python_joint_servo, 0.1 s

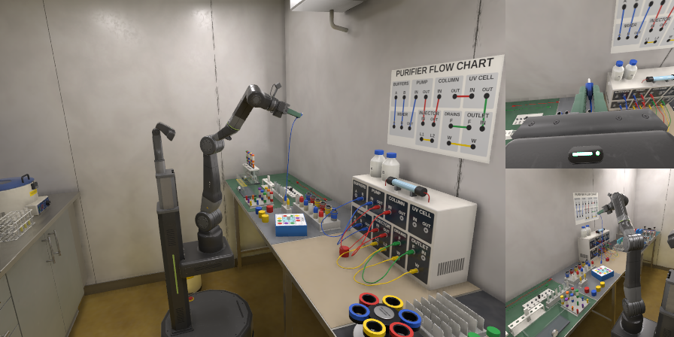R joints 43 15 22 38 85 -24, 485 -285 593, 91 -2 -41, -3 -100 0, 13. Torso joints 306. Base. Camera -123 -1599 683, 27 94 -23, 96 -28 -4
arm.servo_j([0.759, 0.262, 0.389, 0.660, 1.483, -0.418])
arm.gripper.move(0.013)
torso.move(0.306)
base.move(0.000, 0.000, 0.000)

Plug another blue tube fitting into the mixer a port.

arm.gripper.move(0.000)
base.move(-0.001, -0.054, 0.000)
